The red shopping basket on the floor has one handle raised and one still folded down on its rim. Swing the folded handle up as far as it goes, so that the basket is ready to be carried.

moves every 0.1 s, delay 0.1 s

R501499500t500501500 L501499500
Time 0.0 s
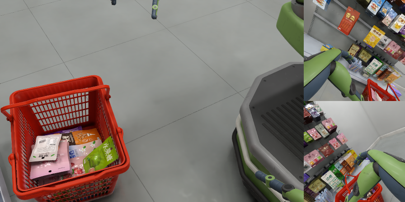C546 R488628477451533419413487547118t515472641i523610644m506610644e557528535 L540635322426540555563510577118t515527641i523390644m506390644e617532282

R499501494503500503500t500506502i500494500m500494500
R497504486508499508500t500511502i500488500m500488500
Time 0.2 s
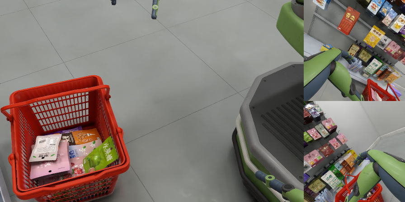C546 R488629477451533419413487547118t515473641i523610644m506610644e557528535 L540635322426540555563510577118t515527641i523390644m506390644e617532282

R494510473515498515500t500511504i500488500m500488500
R491515462521497521500t500512501i500488500m500488500
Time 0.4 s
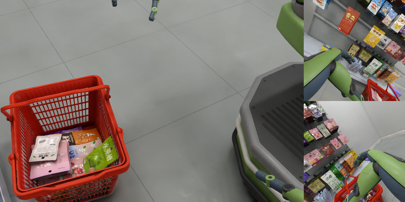C546 R487630474450535421414478545103t515482644i523599644m506600644e555531535 L541635322426540555563510577118t515527641i523390644m506390644e617532282

R489518453526496525500t500510500i500488500m500488500
R488520449529495527500t500506498i500488500m500488500
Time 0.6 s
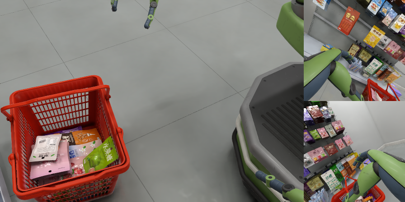C546 R485633467447539425416462540088t515490645i523593644m506593644e550538534 L541635322426540555563510577118t515527641i523390644m506390644e617532282

R488521448531493527500t500505499i500488500m500488500
R487522448533493526500t500506501i500488500m500488500
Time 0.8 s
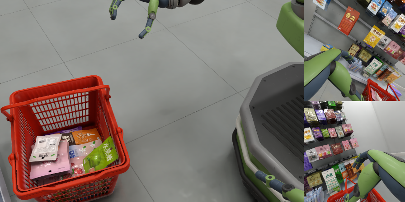C546 R483635461444542429420449532081t515491644i523587644m506587644e547541533 L541635322426540555563510577118t515527641i523390644m506390644e617532282

R487522447534492525500i500488500m500488500
R487522447534491524500t500508499i500495500m500495500
